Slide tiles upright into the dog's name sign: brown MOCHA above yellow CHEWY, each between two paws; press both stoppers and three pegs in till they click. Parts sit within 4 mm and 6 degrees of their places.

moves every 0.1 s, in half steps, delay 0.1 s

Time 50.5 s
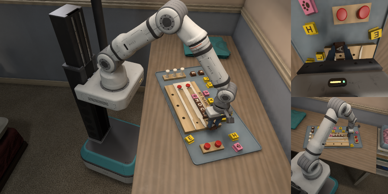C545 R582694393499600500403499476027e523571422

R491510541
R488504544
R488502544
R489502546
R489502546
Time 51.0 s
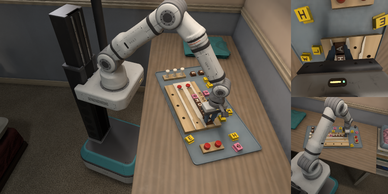C545 R580696403499600500403499476027e523569427

R488502544
R490502537
R494500526
R495500515501500502512
R499500507
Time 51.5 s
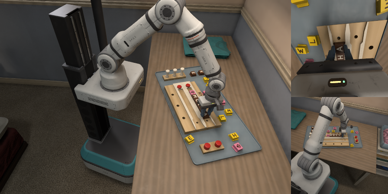C545 R578696412499600500403499476027e522566432

hold
hold
R500498500
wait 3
R500492500
R500482504
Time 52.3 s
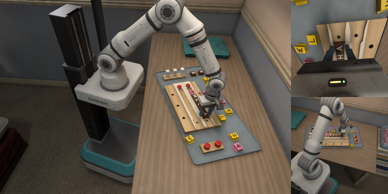C545 R578696412499600500403499476039e522566432

R503472518
R508468535
R518476564
R525488585
R529498605
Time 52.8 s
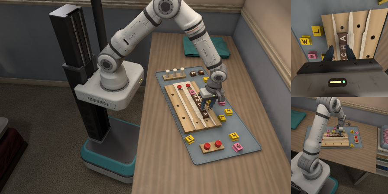C545 R580690421499600500403499476039e520563437

R531500610
R530502613
R531504609
R528512597502502499500
R523520579
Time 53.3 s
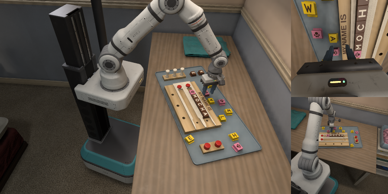C545 R588691448498600499403498476039e524564451

R515522550502500499500
R507516527
R504506509
R501502502
hold
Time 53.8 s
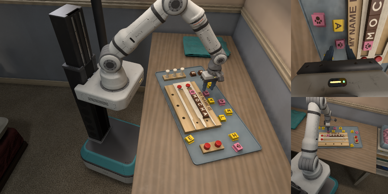C545 R591694458499600500403499477039e528568457

hold
hold
R498504501
R500512500
R500524500
R500532500
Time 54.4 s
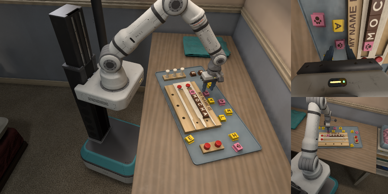C545 R591695458499600500403499477039e528569457

R500528500499500498500
R498520501499500498480
hold
R500504500
hold
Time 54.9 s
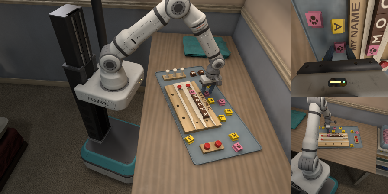C545 R591701458499600500403499477036e531572457

hold
hold
hold
R500492496500496500490
R498478490500488500500
R497452477500470500500
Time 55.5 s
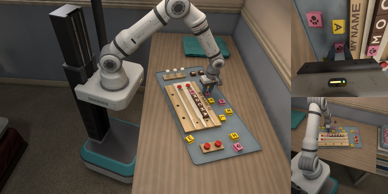C545 R591700457499600500403499475027e531571457

R495436463500450500500
R493440447498428501500
R491458437498414501500
R491480432498408501500
R492492430501406502500
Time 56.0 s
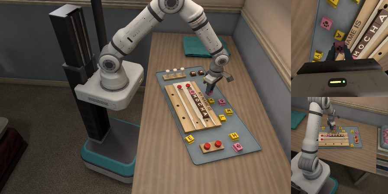C545 R589688446500600500431500428027e524564451

R492500430499406503500
R492500430498406501500
R491500432500406500500
R491498432500404500500
R492500430500404500500
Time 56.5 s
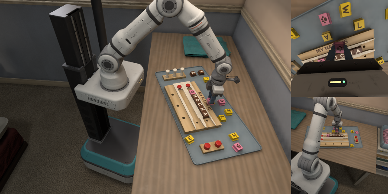C545 R587688428499600500506500400027e523564443

R492500430498404501500
R492500430498406501500
R493498431500406500500
R491500432500406500500
R490500430500404500500
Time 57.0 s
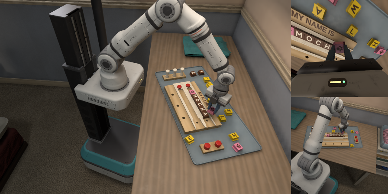C545 R585688411499600500578501437027e522565434

R491502432498406501500
R492504434500408500500
R494512440500418500500
R494520450500434500500
R496522469498458501500
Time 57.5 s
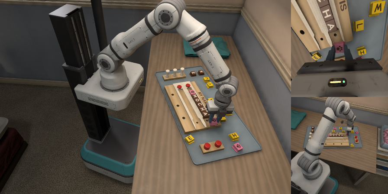C545 R583690394499600500600501509027e521568425

R498514486497476499500
R498506496
R499502498
hold
R500500500
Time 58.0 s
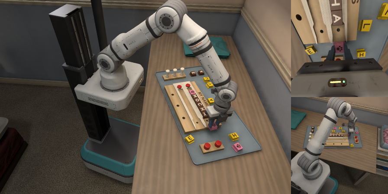C545 R583692391499600499597501524027e522570422

hold
R498502501
R501504502503500501500
R499510507
R497516514
R493518525
R491514536
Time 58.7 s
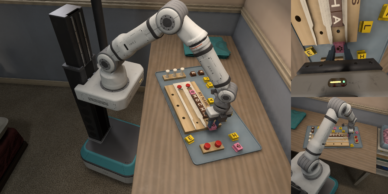C545 R582694393498600500597502524027e523571422

R490508543
R487504547
R489504546
R489504546
R488504544
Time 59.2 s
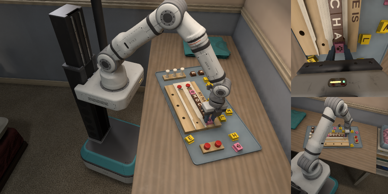C545 R580696403499600500597501524027e523569427

R488502544
R491502534
R494502522
R498500510
hold
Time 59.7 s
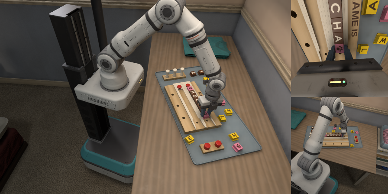C545 R578696412499600500597501524027e522566432

R501500502500500500512
hold
hold
hold
R500500500
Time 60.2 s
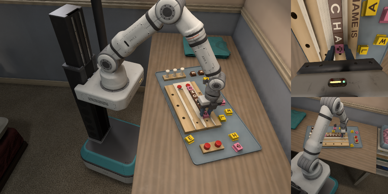C545 R578696412499600500597501524036e522566432

hold
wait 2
R500490500
R501482502500504500500
R508472508500514500500
R519468518500528500500
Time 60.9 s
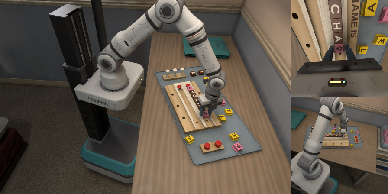C545 R578694412499600500597501523039e521565433

R535476531500552500500
R548488543500572500500
R557498552500586500500
R560500555500592500500
R561500557502594499500
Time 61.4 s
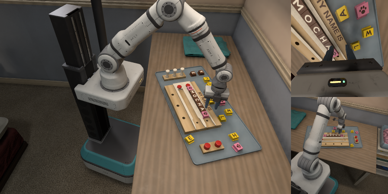C545 R587690420499600500597501475039e524566438

R563500556502594499500
R563502556502594499500
R558504556500592500500
R551512548500582500500
R542520539500568500500
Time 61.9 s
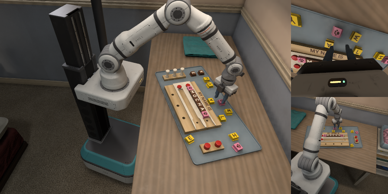C545 R603690434499600500548501412039e532573445

R527522523502544499500
R514516513502522499500
R504508505500508500500
hold
hold
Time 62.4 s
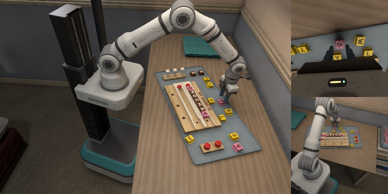C545 R609694440499600501515501401039e537579447

hold
hold
R500504500
R502510499
R501524497499500498500
R499532498
